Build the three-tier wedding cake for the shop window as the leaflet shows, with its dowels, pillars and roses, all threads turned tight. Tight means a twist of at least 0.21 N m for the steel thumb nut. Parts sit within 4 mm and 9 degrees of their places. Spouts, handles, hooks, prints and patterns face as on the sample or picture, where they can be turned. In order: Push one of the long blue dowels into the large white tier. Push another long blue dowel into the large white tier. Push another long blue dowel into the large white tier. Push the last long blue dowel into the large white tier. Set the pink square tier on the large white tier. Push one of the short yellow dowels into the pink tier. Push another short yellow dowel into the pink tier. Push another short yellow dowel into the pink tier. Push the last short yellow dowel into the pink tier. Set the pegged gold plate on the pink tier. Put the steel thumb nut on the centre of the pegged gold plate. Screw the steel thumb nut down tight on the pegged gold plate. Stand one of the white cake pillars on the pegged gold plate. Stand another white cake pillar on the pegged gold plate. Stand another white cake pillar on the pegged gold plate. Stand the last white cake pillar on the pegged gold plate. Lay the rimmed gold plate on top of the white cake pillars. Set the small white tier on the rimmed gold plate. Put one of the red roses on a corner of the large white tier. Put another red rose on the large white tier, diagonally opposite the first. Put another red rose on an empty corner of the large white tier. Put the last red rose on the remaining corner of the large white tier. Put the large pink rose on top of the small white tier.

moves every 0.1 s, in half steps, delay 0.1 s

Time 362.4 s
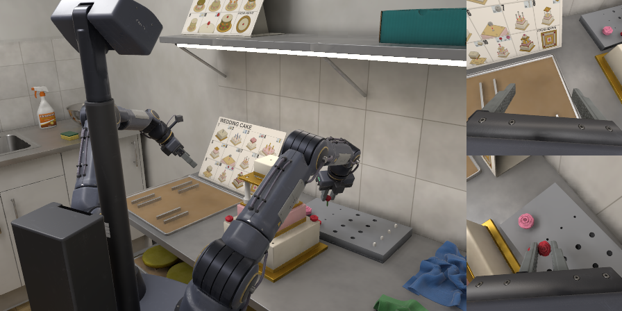C519 R575652576489586549598500522021e540576482 L456638632560576523535500406100e402571546

R465436418500488500500
R459450415498488500500
R455462413498488502500
R449474412500488502500
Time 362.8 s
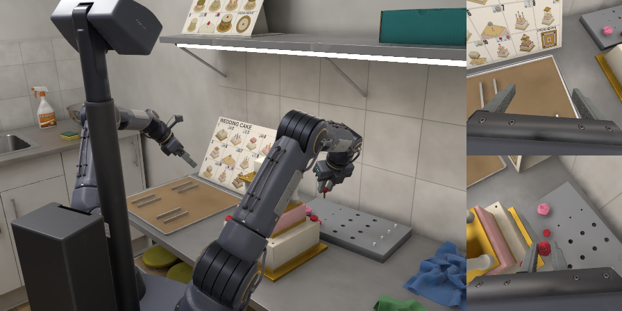C519 R566638556484586548595500531021e535562465 L456638632560576523535500406100e402571546

R445484408500488500500
R438494407498486500500
R435502411498486500500
R435512417500488500500
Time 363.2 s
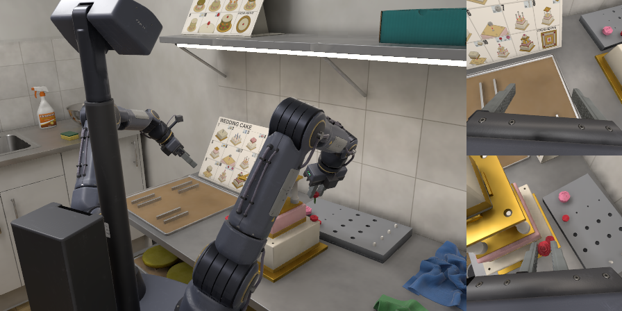C519 R555636539481586546592500539021e529553447 L456638632560576523535500406100e402571546

R431520419500488500500
R428526423498488500500
R424532430498490500500
R421540446500490502500
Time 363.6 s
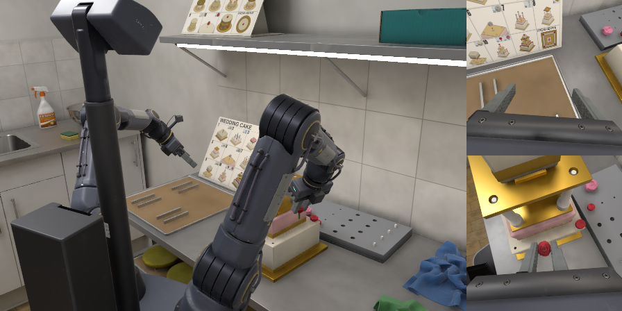C519 R540641522477587544588499547021e524550434 L456638632560576523535500406100e402571546

R423544466500490502500
R441538491
R463524509500496500500
R481512510
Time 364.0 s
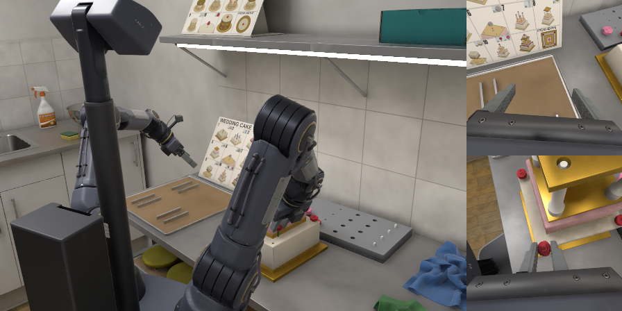C519 R525650518474586543585500552021e523550434 L456638632560576523535500406100e402571546

hold
hold
hold
R500510498498500498500
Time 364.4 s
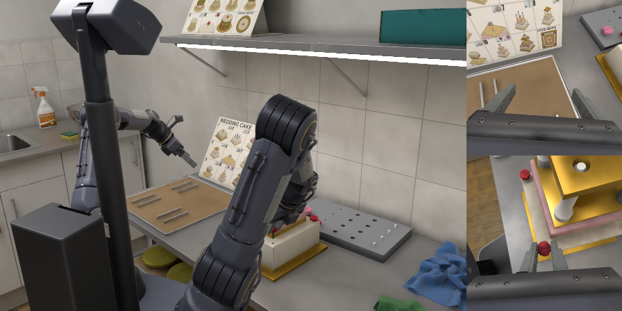C519 R524651518474586543585500552021e524550434 L456638632560576523535500406100e402571546

R500522500
R498526500
R500522498
R500520496
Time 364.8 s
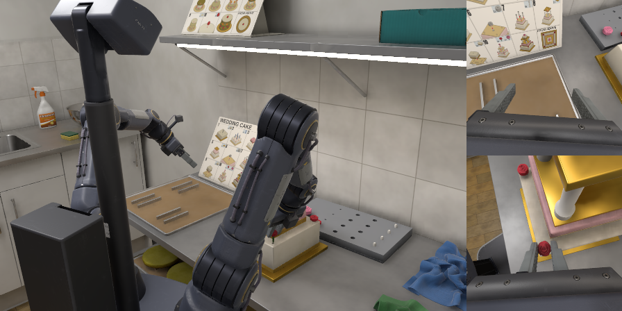C519 R524656519474587542585500552021e525551438 L456638632560576523535500406100e402571546

R500522496
R500522498
R500518498
R500510498
